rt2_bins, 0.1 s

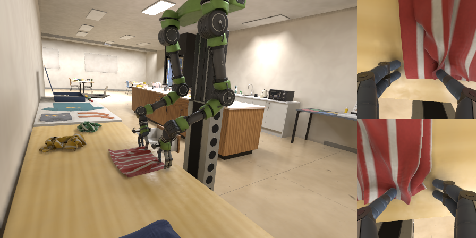R 255 -176 819, 0 -2 -100, 0 -100 2, 66, tips 0 -46 145, 12 38 147, -12 38 147. L 257 124 819, 0 2 -100, -1 -100 -2, 66, tips 0 46 145, 12 -37 147, -12 -38 147. Base. Camera 784 1033 1309, -54 -81 -21, -84 54 7

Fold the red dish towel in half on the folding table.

0 128 128 128 128 128 128 119 128 130 128 128 128 128 128 128 128 128 128 128 128 128 128 117 128 128 128 128 128 128 128 128 128 128 128 128
